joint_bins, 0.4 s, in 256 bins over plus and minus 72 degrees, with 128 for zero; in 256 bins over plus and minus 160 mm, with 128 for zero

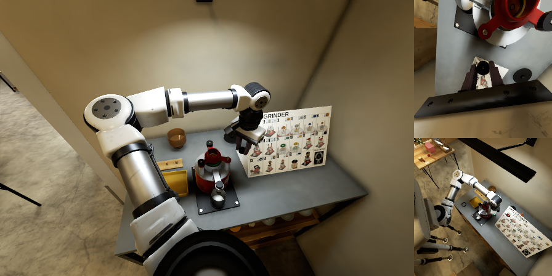R joints -47 109 84 117 70 87 -31, 645 -108 201, -1 0 -100, 64 77 -1, 26. Torso joints 632. Base. Head 4 44. Camera 252 5 629, 72 5 -69, 6 -100 0

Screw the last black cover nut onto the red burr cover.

120 127 120 133 126 132 65 37 130 128 128 128 128 128
